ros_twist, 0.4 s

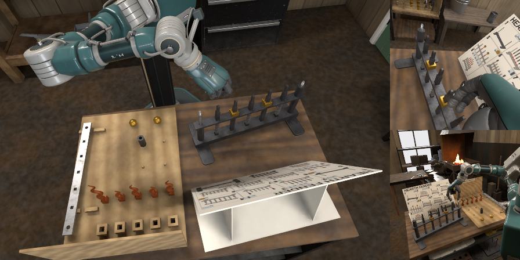R 467 -178 238, -17 22 -96, 95 30 -10, 35, tips 15 22 124, 24 72 125, 6 73 125, -10 40 66, -21 40 59. Base. Camera 799 -569 823, -39 36 -85, 72 70 -4

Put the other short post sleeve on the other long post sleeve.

twist: {linear: {x: -0.114, y: -0.184, z: -0.084}, angular: {x: -0.19, y: -0.08, z: -0.80}}
gripper: {position: 0.035}
thumb: {thumb_x: 0.000, thumb_y: 0.000, thumb_z: 0.000}
index: {index_x: 0.000, index_y: 0.000, index_z: 0.000}
middle: {middle_x: 0.000, middle_y: 0.000, middle_z: 0.000}
ring: {ring_x: 0.000, ring_y: 0.000, ring_z: 0.000}
little: {little_x: 0.000, little_y: 0.000, little_z: 0.000}
cmd_vel: {linear: {x: 0.000, y: 0.000}, angular: {z: 0.000}}
